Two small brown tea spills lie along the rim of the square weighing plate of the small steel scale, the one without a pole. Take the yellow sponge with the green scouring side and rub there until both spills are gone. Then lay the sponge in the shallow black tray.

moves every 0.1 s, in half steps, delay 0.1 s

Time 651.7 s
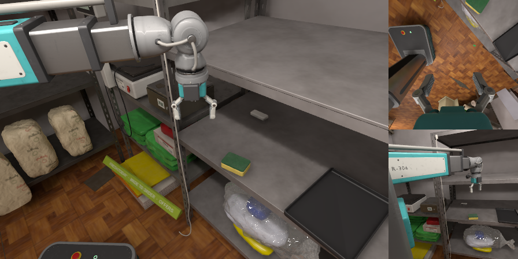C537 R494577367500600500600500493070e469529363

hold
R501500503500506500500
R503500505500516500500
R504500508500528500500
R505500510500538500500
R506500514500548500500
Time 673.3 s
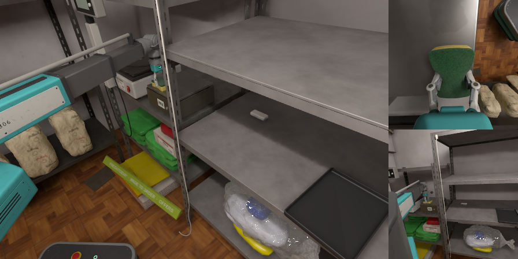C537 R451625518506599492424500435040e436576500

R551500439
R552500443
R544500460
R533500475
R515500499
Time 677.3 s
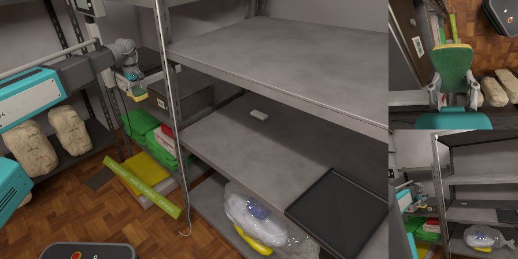C537 R425620492500600501424500435040e414571469

R500508500e499508502
R500522500e499522502
R500536500e500536500
R500550500e500542500
R500558500e500544500
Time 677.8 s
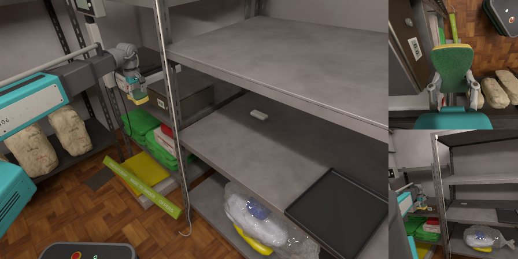C537 R425625492500600500424500435040e414575469

R500558500e500544500
R500556500e500544500
R500556500e500542500
R500556500e500544500
R500556500e500544500
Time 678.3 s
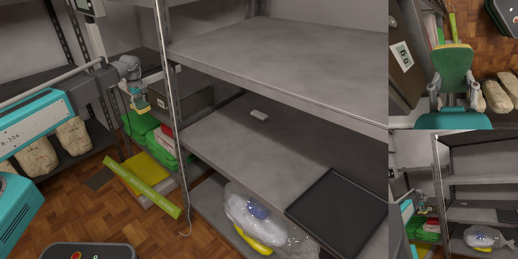C537 R425638492500600500424500435040e414588469

R500554500e500544500
R500544500e500544500
R500528500e500528500
hold
hold
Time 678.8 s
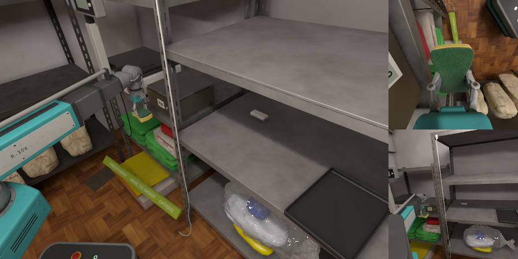C537 R425648492500600500424500435040e414599469

hold
hold
R506500475
R515500446
R524500417
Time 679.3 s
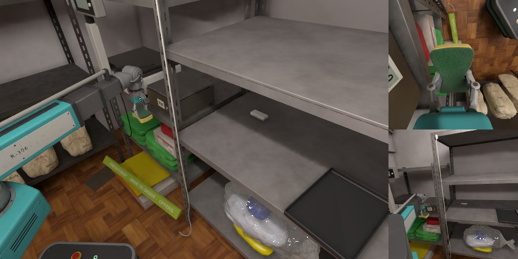C537 R426648488500600500424500435040e415599467

R529500402
R530498394500502500500
R532498393
R536500394
R539500397498502499500
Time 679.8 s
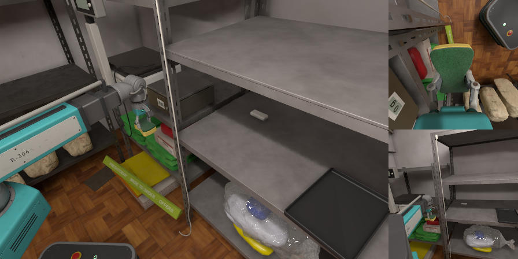C537 R435647461499600501424500436040e420599443

R548500402
R558500405
R566500412
R574500419498502499500
R584500428
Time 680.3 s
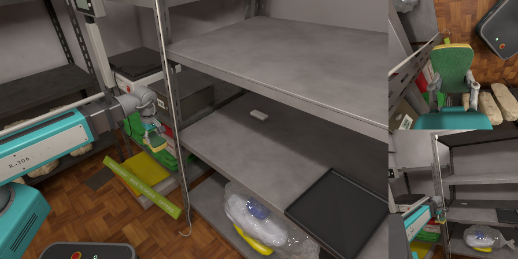C537 R450647435499600501423500436040e430599420

R590500436
R596500443501502498500
R599500448
R601500448
R600500450
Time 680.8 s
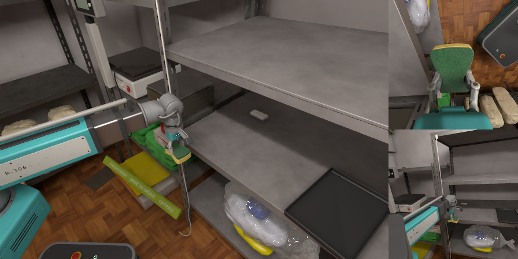C537 R475647418499600501422500438040e451599406

R602500451498502499500
R602500451
R600500450
R600500450
R600500450500502500500
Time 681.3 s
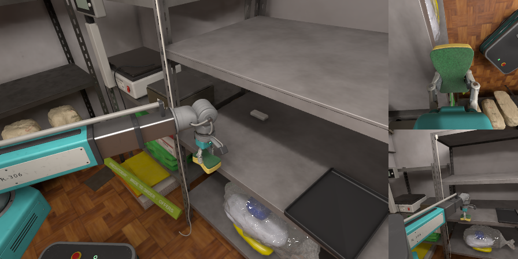C537 R503647404499600500421500438040e477599396

R598500449
R599500448499502497500
R598500449
R598500449
R601500448500502500500
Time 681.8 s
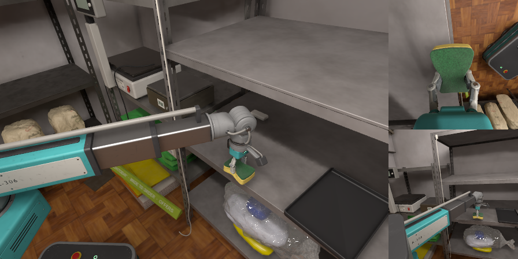C537 R530647390500600500420500439040e503599384

R599500448
R596500451
R596500451
R598500449498502499500
R601500448
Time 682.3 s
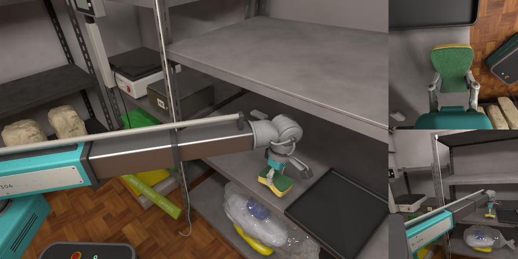C537 R557647376499600500420500440040e530599373

R598500449
R598500449501502498500
R596500449
R599500448500502500500
R593500452
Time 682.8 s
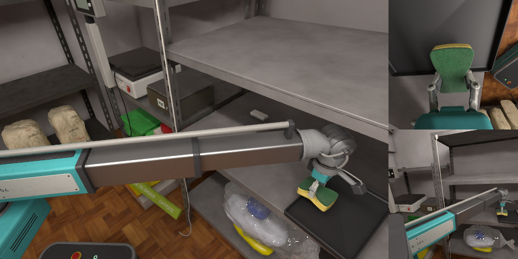C537 R587647361499600500419500442040e562599358

R568500465
R540500479
R518500491
hold
hold
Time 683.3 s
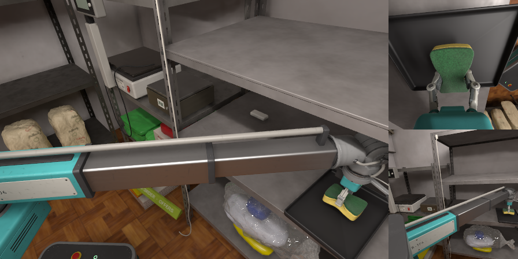C537 R597648356499600500419500442040e573599353

hold
hold
R500510500e498510499
R500526500e500526500
R500540500e500538500
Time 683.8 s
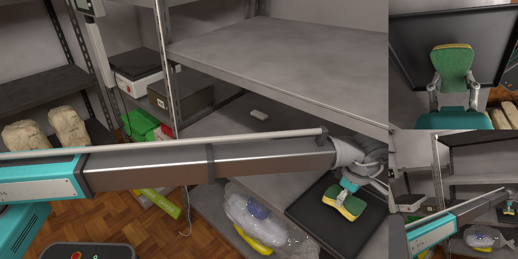C537 R597650356499600500419500442040e572601353

R500544500e500544500
R500536500e500536500
R500518500e500518500
hold
hold
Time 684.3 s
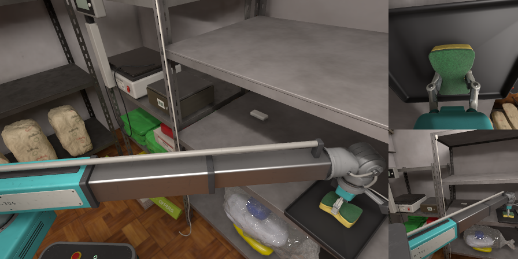C537 R597657356500600500419500442040e572609353

hold
hold
R500500500500500500530
hold
hold
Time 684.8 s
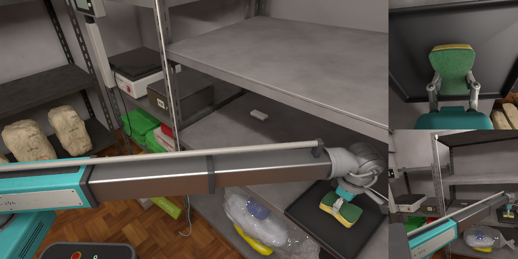C537 R597657356499600500419500442047e572609353

hold
hold
hold
hold
hold
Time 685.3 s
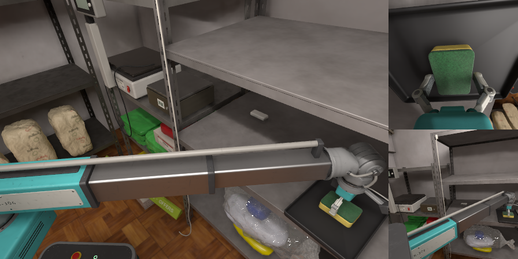C537 R597657356499600500419500442070e572609353

hold
hold
R500500500
hold
hold
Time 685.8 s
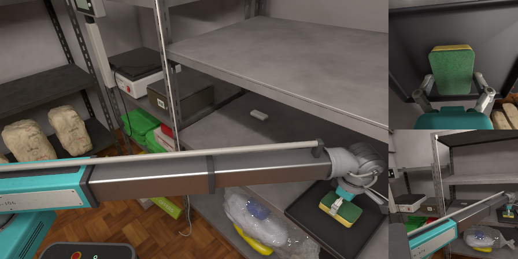C537 R597657356499600500419500442070e572609353

R500498500
R500486500e500488500
R500472500e500472500
R500462500e500462500
R500464500e500464500
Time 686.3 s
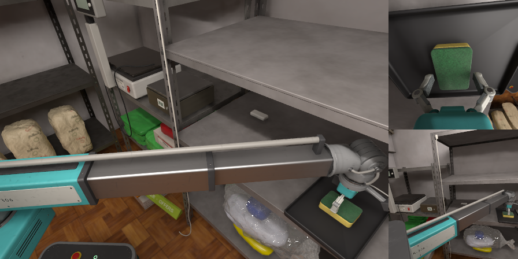C537 R597654356499600500419500442070e572606353

R500476500e500476500
hold
hold
hold
hold
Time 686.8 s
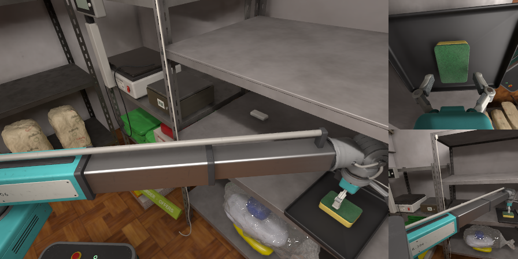C537 R597649356499600500419500442070e572601353

R475500500
R448500498
R425498497
R413500497
R406500497
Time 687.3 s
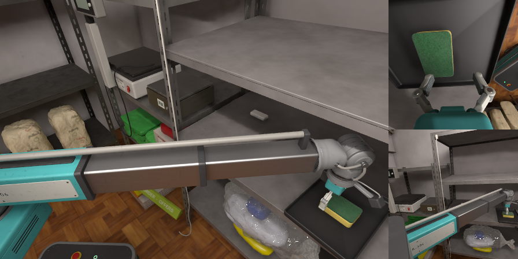C537 R585650355500600500419500442070e563601353

R404498497
R406500497
R410500499
R425500499
R448500498
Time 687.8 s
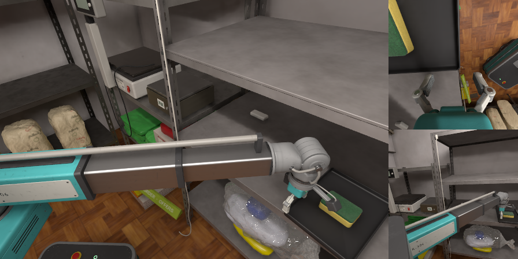C537 R560649354500600500419500442070e537601352

R475500498
R494500500
hold
hold
hold
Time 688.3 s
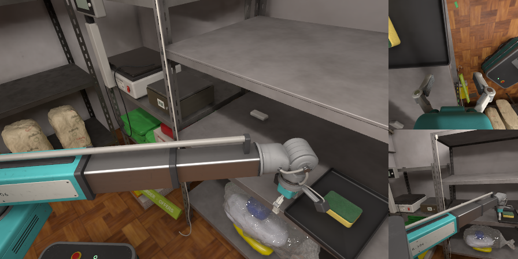C537 R555649354500600500419500442070e530601352

hold
hold
hold
hold
hold
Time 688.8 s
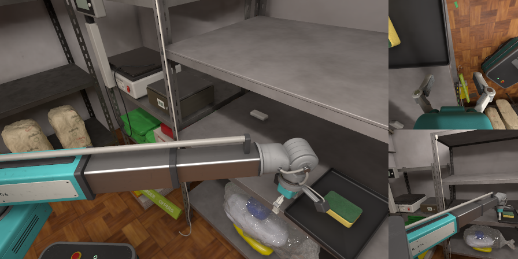C537 R555649354499600500419500442070e530601352

hold
hold
hold
hold
hold
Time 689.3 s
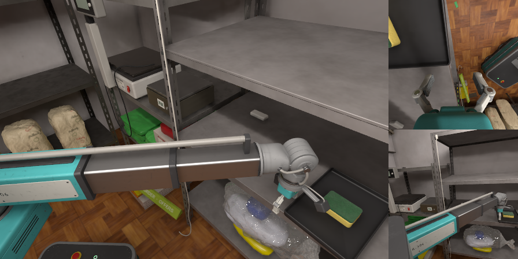C537 R555649354499600500419500442070e530601352

hold
hold
hold
hold
hold
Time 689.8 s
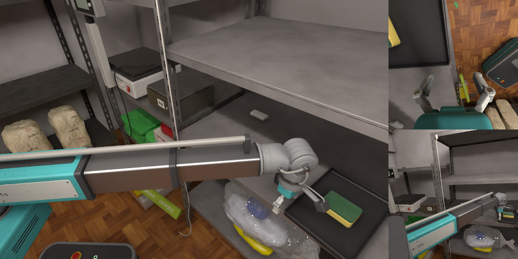C537 R555649354499600500419500442070e530601352

done
